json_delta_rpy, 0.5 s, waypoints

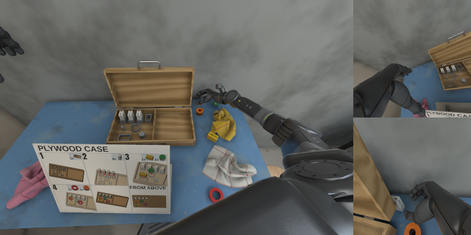R 595 -383 59, 32 70 -64, 91 -41 0, 35, tips 15 22 125, 24 72 125, 6 72 125, -10 40 66, -21 39 59. L 456 195 496, 0 0 -100, -100 0 0, 96, tips 15 12 123, 21 -106 124, 4 -106 125, -13 -107 122, -28 -104 102. Base. Head -22 50. Camera 69 -30 649, 59 -24 -77, -37 -93 0

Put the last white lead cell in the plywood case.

{"right": {"position": {"x": 13.2, "y": 21.6, "z": -22.7}, "rotation": {"roll": -0.1, "pitch": 0.0, "yaw": -0.3}, "grip": 0.37, "thumb": {"thumb_x": 0.0, "thumb_y": 0.0, "thumb_z": -1.0}, "index": {"index_x": 0.0, "index_y": 0.3, "index_z": -0.1}, "middle": {"middle_x": 0.0, "middle_y": 0.5, "middle_z": 0.0}, "little": {"little_x": 0.3, "little_y": 0.1, "little_z": -0.1}}, "left": {"position": {"x": -0.1, "y": 0.2, "z": -0.3}, "rotation": {"roll": -0.1, "pitch": 0.0, "yaw": 0.0}}}
